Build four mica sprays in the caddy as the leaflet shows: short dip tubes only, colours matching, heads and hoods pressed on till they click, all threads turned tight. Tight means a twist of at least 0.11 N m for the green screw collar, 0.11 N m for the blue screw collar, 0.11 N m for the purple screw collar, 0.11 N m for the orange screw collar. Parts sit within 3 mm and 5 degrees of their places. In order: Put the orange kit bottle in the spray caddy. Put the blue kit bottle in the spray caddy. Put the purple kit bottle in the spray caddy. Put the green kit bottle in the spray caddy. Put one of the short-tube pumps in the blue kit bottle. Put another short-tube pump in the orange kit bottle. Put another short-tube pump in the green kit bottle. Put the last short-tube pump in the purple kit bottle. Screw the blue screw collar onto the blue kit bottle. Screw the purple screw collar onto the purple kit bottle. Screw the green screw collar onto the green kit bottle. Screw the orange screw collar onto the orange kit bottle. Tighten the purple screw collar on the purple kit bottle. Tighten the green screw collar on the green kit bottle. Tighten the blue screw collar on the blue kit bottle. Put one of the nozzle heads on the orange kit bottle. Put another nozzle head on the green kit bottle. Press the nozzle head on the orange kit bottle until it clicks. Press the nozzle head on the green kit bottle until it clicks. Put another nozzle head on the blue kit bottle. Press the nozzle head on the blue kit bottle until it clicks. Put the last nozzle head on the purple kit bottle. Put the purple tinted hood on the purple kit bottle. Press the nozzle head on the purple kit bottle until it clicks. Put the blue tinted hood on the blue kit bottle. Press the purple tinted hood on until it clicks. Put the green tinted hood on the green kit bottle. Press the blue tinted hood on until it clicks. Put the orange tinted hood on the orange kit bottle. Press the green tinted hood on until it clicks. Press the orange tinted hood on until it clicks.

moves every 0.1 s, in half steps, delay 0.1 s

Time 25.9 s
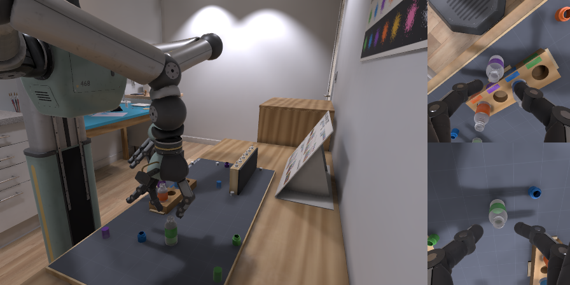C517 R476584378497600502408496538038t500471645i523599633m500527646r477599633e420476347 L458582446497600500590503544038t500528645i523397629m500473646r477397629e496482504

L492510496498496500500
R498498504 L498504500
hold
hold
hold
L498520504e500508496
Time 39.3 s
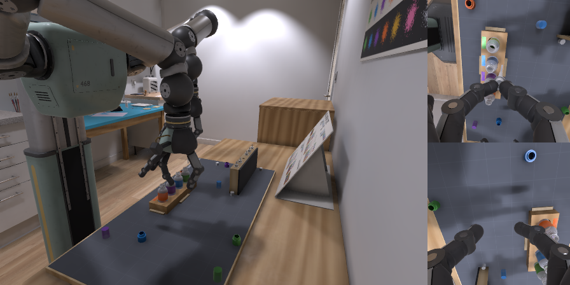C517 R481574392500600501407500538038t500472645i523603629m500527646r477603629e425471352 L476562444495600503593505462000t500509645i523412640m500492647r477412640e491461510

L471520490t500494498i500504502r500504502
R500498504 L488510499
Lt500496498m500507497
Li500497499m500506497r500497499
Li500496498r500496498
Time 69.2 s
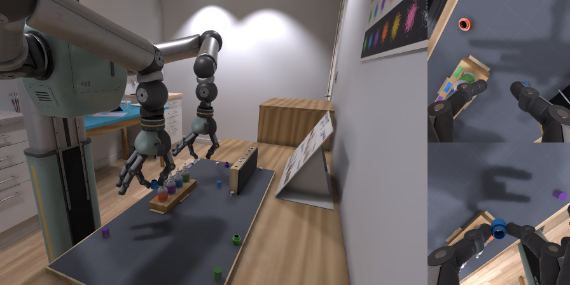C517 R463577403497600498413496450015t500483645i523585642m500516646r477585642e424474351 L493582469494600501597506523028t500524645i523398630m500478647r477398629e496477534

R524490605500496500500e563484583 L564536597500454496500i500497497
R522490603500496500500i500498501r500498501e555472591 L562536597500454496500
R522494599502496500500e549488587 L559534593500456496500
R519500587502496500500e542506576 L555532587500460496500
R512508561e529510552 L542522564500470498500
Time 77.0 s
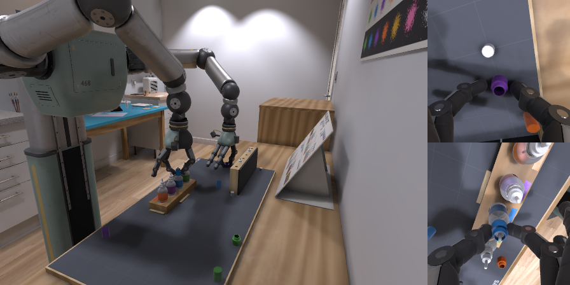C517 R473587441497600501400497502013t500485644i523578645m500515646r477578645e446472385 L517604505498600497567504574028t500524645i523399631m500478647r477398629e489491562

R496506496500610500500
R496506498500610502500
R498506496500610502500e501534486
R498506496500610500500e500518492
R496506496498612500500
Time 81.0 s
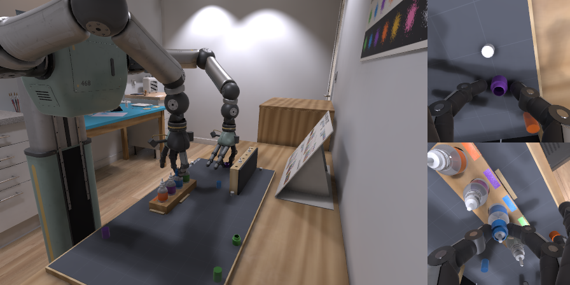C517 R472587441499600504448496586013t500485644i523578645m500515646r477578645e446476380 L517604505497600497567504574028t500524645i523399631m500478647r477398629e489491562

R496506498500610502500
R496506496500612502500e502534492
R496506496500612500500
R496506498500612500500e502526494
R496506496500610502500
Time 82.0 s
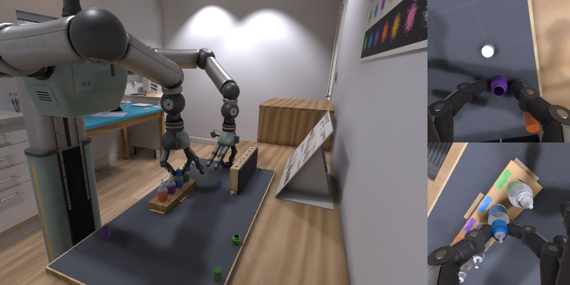C517 R472587441504600501595496531013t500485644i523578645m500515646r477578645e446489376 L517604505497600497567504574028t500524645i523399631m500478647r477398629e489491562

hold
R496502496t500521490m500465479 L498500500t500498500i500498498m500502500
R496500496t500507497m500487495 Lt500495500m500506500
R498498498t500499500m500499500 L498500500
R498496498m500501500 L498500500t500495500m500506500
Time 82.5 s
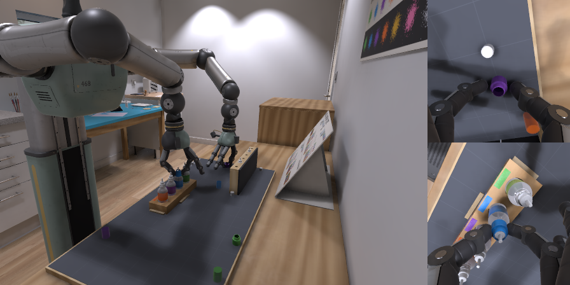C517 R472587441504600500595496530014t500484644i523578645m500516646r477578645e446489377 L517604505497600497567504574025t500522645i523400631m500480647r477398629e489492562

R496496498e500486502 Lt500495500m500506500
R496492498t500500499e500478506 L496494498t500495500m500506500
R498476500t500498500m500501500e498464506 L494478496500498500500t500496499i500498498m500506498
R500460496502498500500t500494500i500508496m500504500r500508496e492458496 L491460490500496500500t500493497i500501500m500512494r500505504
R515452475500484500500t500493501i500514492m500505500r500514492 L476446467500486500500t500490495i500504503m500517491r500506505
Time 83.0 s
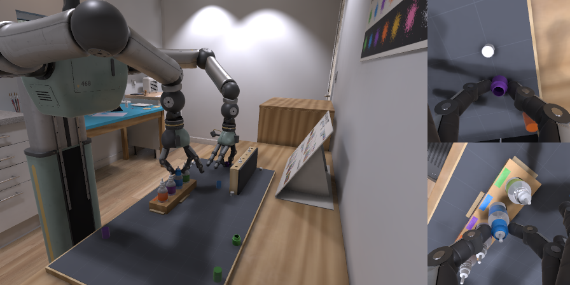C517 R472584441504600500595496530020t500481644i523578645m500519646r477578645e445481377 L517601505497600497566504575017t500519645i523401632m500484648r477398629e489490563

R531458450500468500500i500514492r500514492 L461440442502474500500i500506504m500516493r500506505
R550484427500454502500t500497501i500513491m500502500r500513491 L449448421502464500500t500488496i500505503m500516494r500506505
R561510410500444502500i500511492r500511492 L441456409500458502500i500503502r500507505
R565526406500440500500i500509493r500509493 L436464405500456502500t500489496r500507505
R569532404500438500500 L432466404500454500500m500517493r500507504e525486420
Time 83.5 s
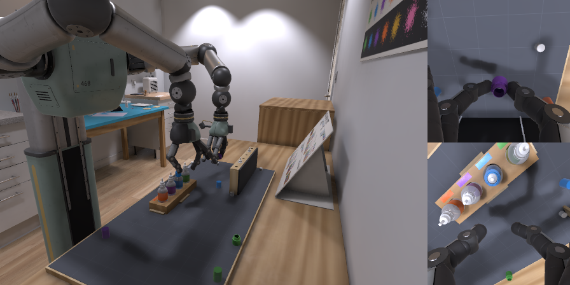C517 R485579424502600501577498564030t500475645i523597633m500523646r477597633e440478369 L505587486498600497541503591015t500518645i523413641m500485647r477408637e493486552

R567534404500438500500i500504497r500504497 L430466404500452500500i500498498r500507504e523482413
R567532404500436498500 L430464400500452500500r500507504e518470399
R566532402500436498500 L430466400500452502500r500507504e512466393
R567532404500438498500 L432466402498452502500r500507504e504474396
R565532406502438498500e523546525 L432466402498452502500e494466392
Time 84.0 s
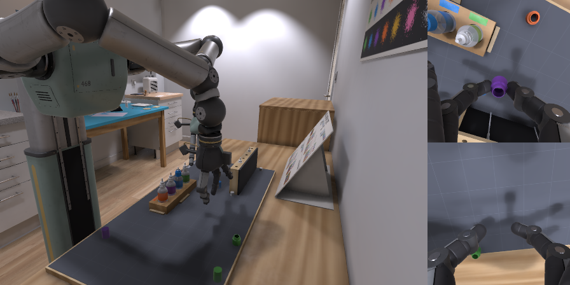C517 R504589397500600503528497596030t500475645i523603629m500523646r477603629e442481371 L487578459500600497498503600015t500517645i523416643m500485647r477418643e497478525

R559530414502442498500e524564529 L432470404498452500500e488468389
R544524431500456498500e524560535 L434478404498454500500e484486393
R528514456498472498500e518544533 L439492413498458502500e482506403
R515506481498484498500e513528523 L454510439498468502500
Re507512514 L474522467498482500500
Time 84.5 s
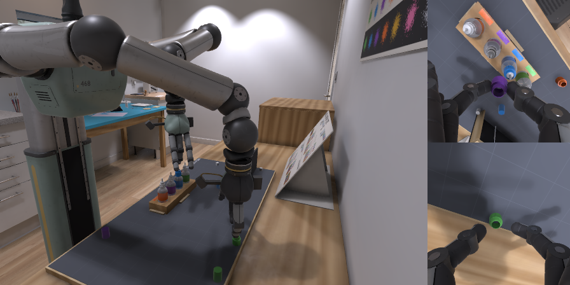C517 R517595379499600504488496599030t500475645i523603629m500523646r477603629e447493377 L470574434501600497458503591015t500517645i523416643m500485647r477421645e493475498

R498496502 L491516490
hold
hold
L498498502500500500500
hold
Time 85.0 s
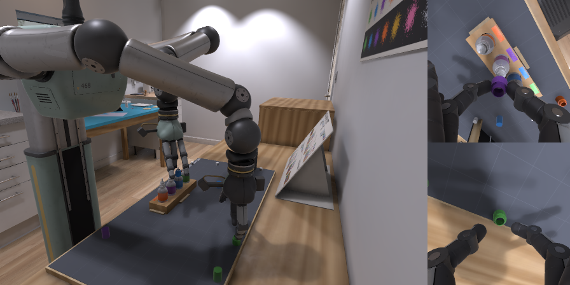C517 R517595379499600503486497599030t500475645i523603629m500523646r477603629e447493377 L469577431502600496453504588015t500517645i523416643m500485647r477421645e493477496

hold
R496498502 L498500504
R496498504
hold
hold
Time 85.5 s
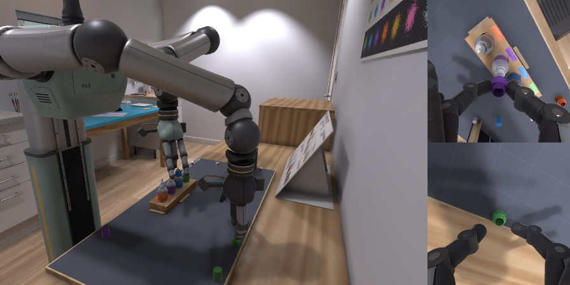C517 R517595379499600503487497599030t500475645i523603629m500523646r477603629e447493377 L469577431502600497453504588015t500517645i523416643m500485647r477421645e493477496

hold
R498514502502500498500 L498510502498500498500
R498530504 L498520502498500496500
R498536504 L498528502498500496500
R498532502 L498530500498500496500
R496520502 L498528502e501514490
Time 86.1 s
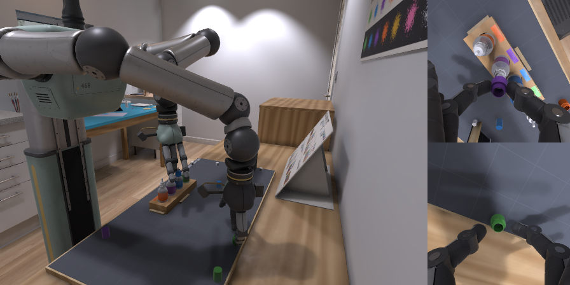C517 R518602380500600504487496599030t500475645i523603629m500523646r477603629e447498378 L469582431504600495453506588015t500517645i523416643m500485647r477421645e493481495

Re505518512 L498522502
L498512500
hold
hold
hold
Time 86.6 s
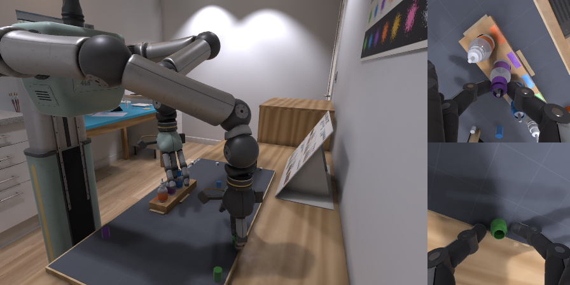C517 R518604380500600504487496599030t500475645i523603629m500523646r477603629e447500379 L468586431504600495453507588015t500517644i523416643m500485647r477421645e493482494

L500504502
L498508502500504500500t500483493i500494496m500529486r500498498
L498508502500528500500t500473486i500493496m500541473
L500508502500558498500t500471484i500494496m500544469r500499499
L500508502500584498500t500471484i500496497
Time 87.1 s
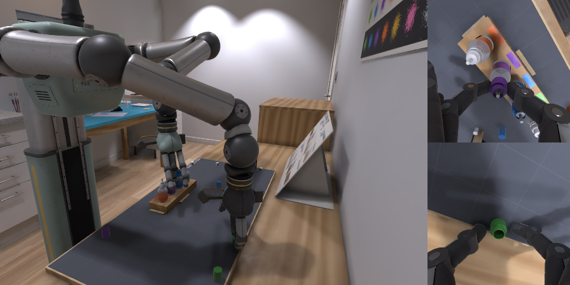C517 R517603380500600504487496599030t500475645i523603629m500523646r477603629e447500379 L469586431504600494467507594013t500517644i523413641m500486646r477420644e494482495

L500508502500602500500i500499499m500544470r500501501e498486504
L498506502500608500500i500503502r500502501e496478502
L498506502500610500500t500472485i500505503
L498506502500608498500
L498506500500610498500e489480485
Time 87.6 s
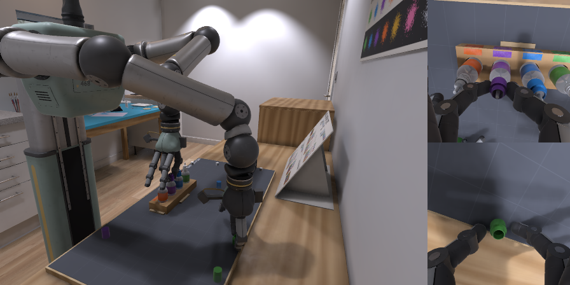C517 R517604380500600504486496599030t500475645i523603629m500523646r477603629e447500379 L469586431498600493549507587013t500516643i523413641m500485646r477422645e493477496

L498506500502608500500
L498506502502610500500i500502501e485478475
L498506502500610500500
L498508502500610500500e478476467
L496508502500608498500
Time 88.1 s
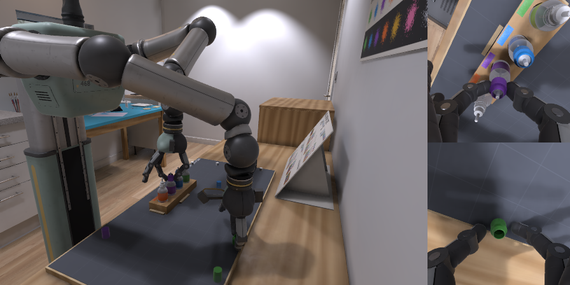C517 R518603380500600504487496599030t500475645i523603629m500523646r477603629e447500379 L468587431493600498600507503013t500516644i523417643m500485646r477422645e489470491

L496506502500610498500
L496506502500612500500
L498508504500608500500e470476464
L498506504500594500500e478488471
L496506504500574498500e493504486
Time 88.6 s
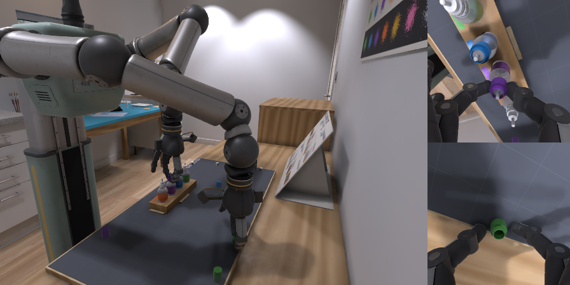C517 R518603380500600504487496599030t500475645i523603629m500523646r477603629e447500379 L468587431495600504554507416013t500516643i523417643m500485646r477422645e482462482

L498500504500542500500
L498494504500510500500
L498494502500474500500
L498494502500442500500
L498496502500416500500
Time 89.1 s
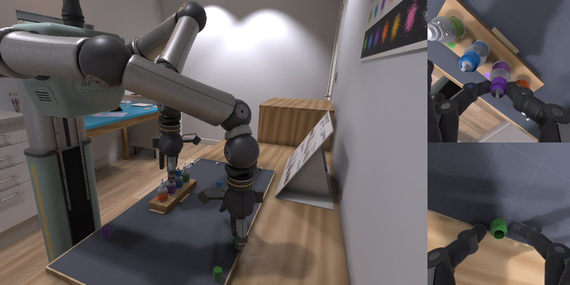C517 R518604380500600504487496599030t500475645i523603629m500523646r477603629e447500379 L468586431496600506537507407013t500516644i523417643m500485646r477422645e482463483

L500498502500400500500
L500500502500394500500e526530527
L498500502500392502500
L498498502500394500500
L498498502500392500500e519530525
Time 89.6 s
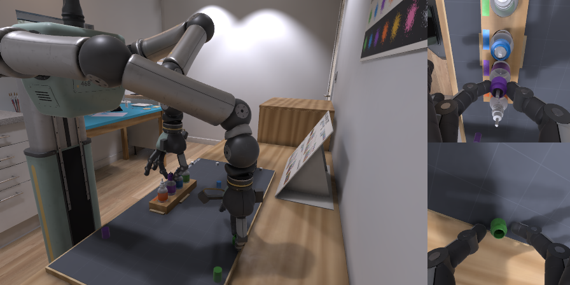C517 R518603380500600504487496599030t500475645i523603629m500523646r477603629e447500379 L468586431493600501594507468013t500516644i523417643m500485646r477422645e488469490

L498498502500392500500
L498498500500392500500
L500498502500392500500e513526517
L498500502500392502500
L498500502500392502500e506524506
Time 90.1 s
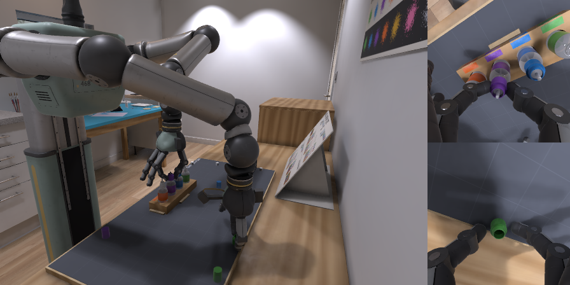C517 R518603380500600504487496599030t500475645i523603629m500523646r477603629e447500379 L469586431496600494577506564013t500516644i523417643m500485646r477422645e493477496

L498498502500394500500
L498498502500392500500
L498500502500394500500e502522494
L498500502500408500500
L496500500500426500500
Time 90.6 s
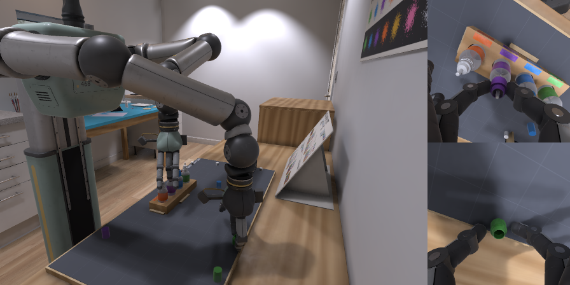C517 R518604380500600504487496599030t500475645i523603629m500523646r477603629e447500378 L469586432503600494486507599013t500516644i523417643m500485646r477422645e494483496

L496504500500458500500
L498508502500492500500
L500508502500528500500
L500508502500558500500e500490504
L500506500500586500500e498484502
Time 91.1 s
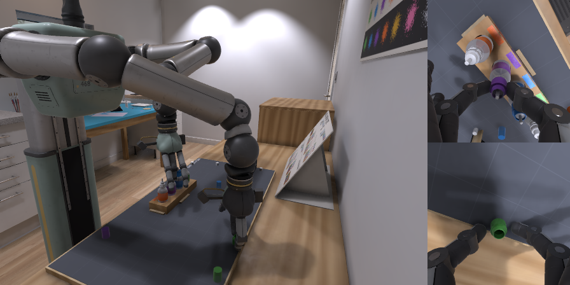C517 R517603380500600504487496599030t500475645i523603629m500523646r477603629e447500379 L468587431504600494461507592013t500516644i523417643m500485646r477422645e494486495

L498506500500602500500
L500506502500608500500
L498506502500612498500e496478498
L498506502500610498500
L498506502500610500500
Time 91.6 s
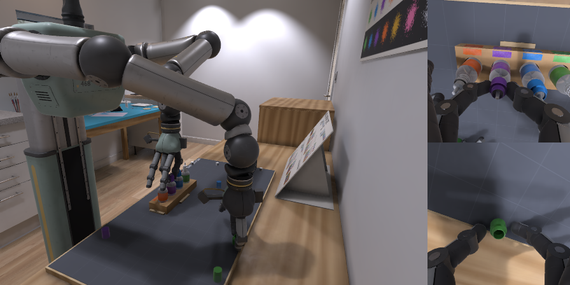C517 R518604380500600504486496599030t500475645i523603629m500523646r477603629e447500379 L469587431498600493558507581013t500516643i523417643m500485646r477422645e493478496

L498506502500610500500e489476485
L498506502500610500500
L498506502502610498500
L496506502500610498500
L496506502500610500500e478474467
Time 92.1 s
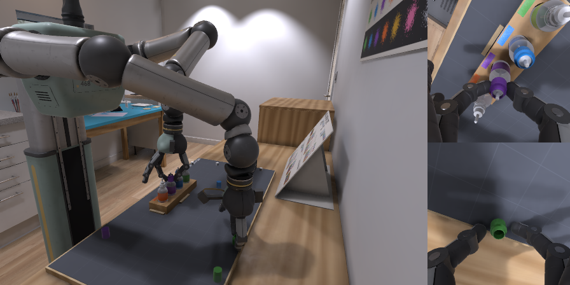C517 R518604380500600504487496599030t500475645i523603629m500523646r477603629e447500379 L469587431494600498600506504013t500516643i523417643m500485646r477422645e490473492

L498506502500612500500
L498508502500610500500
L496506504500608498500
L496506504500594498500e472478466
L498506504500576500500
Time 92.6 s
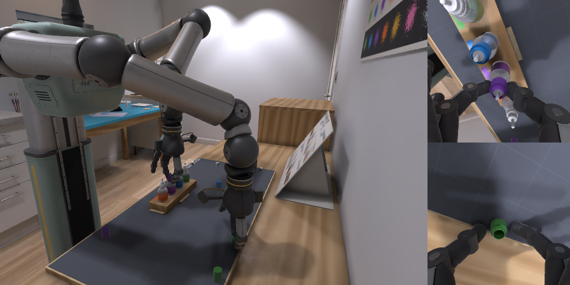C517 R517603380500600504487496599030t500475645i523603629m500523646r477603629e447500379 L468587431495600504556506417013t500516644i523417643m500485646r477422645e484465484

L498500504500544500500
L498494504500512500500
L500494502500474500500
L500494502500442500500t500472486i500502501m500545469
L498496502500416500500e523522525
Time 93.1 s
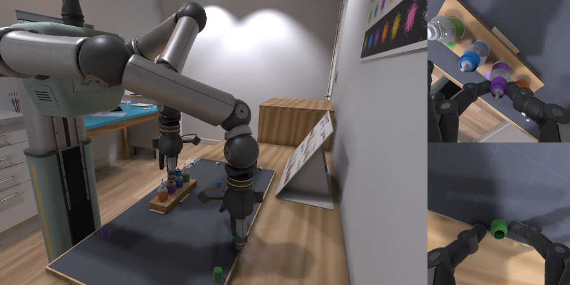C517 R518604380500600504486496599030t500475645i523603629m500523646r477603629e447500379 L468586431496600506532507406013t500516644i523417643m500485646r477422645e481462482

L498498502500400500500
L500498502500392500500
L500500502500392502500e526532531
L500500502500390500500
L498498502500390500500
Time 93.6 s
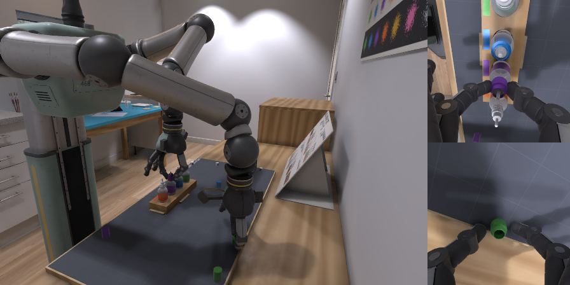C517 R518604380500600504487496599030t500475645i523603629m500523646r477603629e447500379 L469586431493600500598507479013t500517644i523419644m500486646r477422645e489471491

L498498502500392500500e517526523
L498500502500390500500
L498498502500390500500
L498500502500394502500e511526513
L498500502500408502500
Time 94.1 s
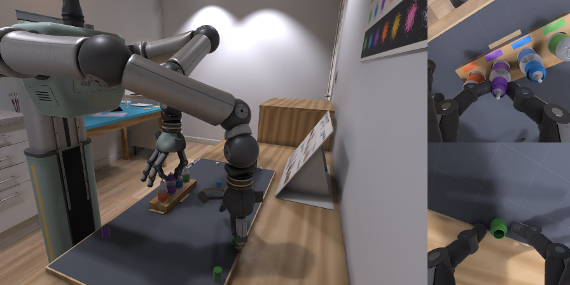C517 R518603380500600504487496599030t500475645i523603629m500523646r477603629e447500379 L469586431497600494567507574013t500517644i523419644m500486646r477422645e493478496

L498498502500426500500
L498504502500458500500
L498508500500492500500
L498508500500528498500
L498508502500552498500e496490492
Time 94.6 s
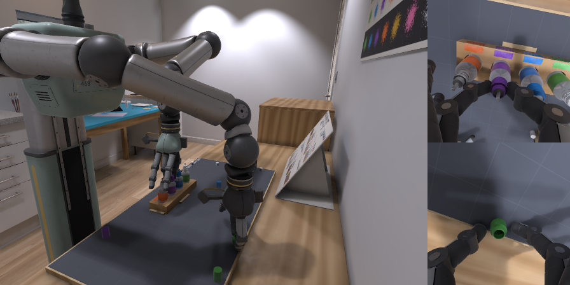C517 R518603380500600504487496599030t500475645i523603629m500523646r477603629e447500379 L469587431499600493533507594013t500517644i523419644m500486646r477422645e494481496

L498506502500542500500
hold
hold
hold
L498506502
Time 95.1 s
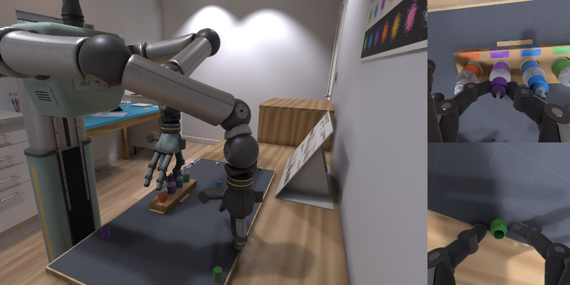C517 R518604380500600504487496599030t500475645i523603629m500523646r477603629e447500379 L469587431498600493553507585013t500517644i523419644m500486646r477422645e493479496

L498508502500526500500
L498508500500572500500
L498508500500602500500
L498508500500612500500e487476479
L496508500500612500500e482472471
